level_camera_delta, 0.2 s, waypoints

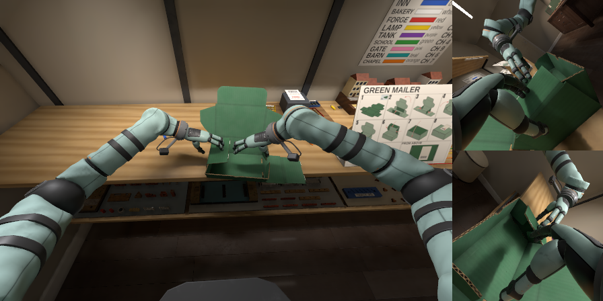R 90 418 381, -1 96 26, -99 -4 12, 81, tips 13 -16 101, 18 95 101, 4 96 102. L -50 426 407, 39 91 15, -92 38 7, 62, tips 13 -2 104, 18 -78 105, 3 -77 105. Base. Head -3 39. Camera 1362, 1 73 69, 100 -1 0

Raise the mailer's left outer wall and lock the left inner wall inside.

R516484503490514509500t500498498i500502499m500502499 L500501500500500501501t500501499i500500500m500500500 B500500500
